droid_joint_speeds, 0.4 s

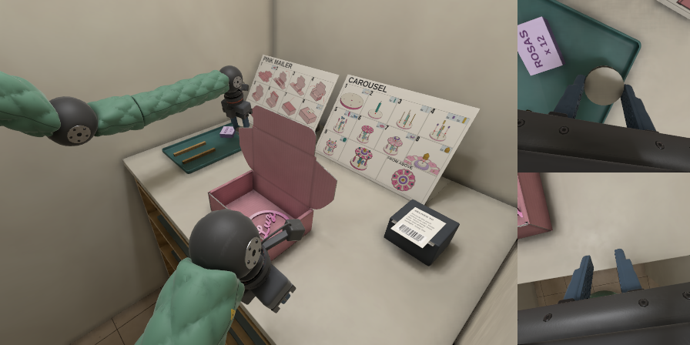R joints 0 17 -22 120 6 -89 23, 620 -155 120, 42 3 -91, 7 -100 0, 30. L joints 40 17 -5 52 15 -81 7, 974 478 73, 19 5 -98, 23 -97 0, 49. Torso joints 945. Base. Camera 429 -380 589, 48 66 -58, 80 -60 -3

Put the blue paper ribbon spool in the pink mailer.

[0.00, 0.00, 0.00, -0.01, 0.00, 0.00, 0.00, 0.72, -0.36, -0.02, 0.02, 0.85, -0.01, -0.46, 0.21, 0.58, 0.000, 0.000, 0.000, 0.000]
